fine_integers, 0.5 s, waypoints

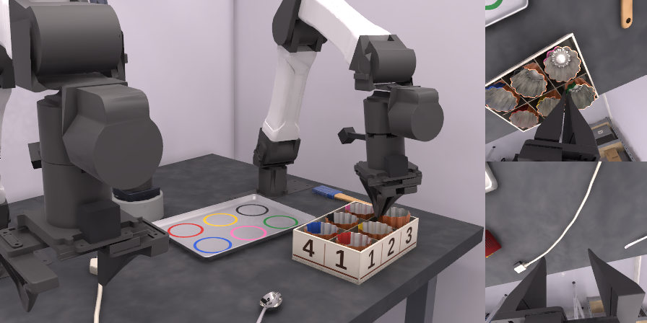R 398 -294 121, -3 -1 -100, -3 100 -1, 75. L 382 241 67, 9 8 -99, 53 84 12, 4. Camera 878 -463 386, -74 61 -27, 64 77 0
39784,-29366,12108,421,-31125,224,7500,38228,24067,6681,8496,29535,1569,365

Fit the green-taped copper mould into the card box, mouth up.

39779,-29343,12105,430,-31123,223,7500,38298,24178,5705,8584,29761,1721,0
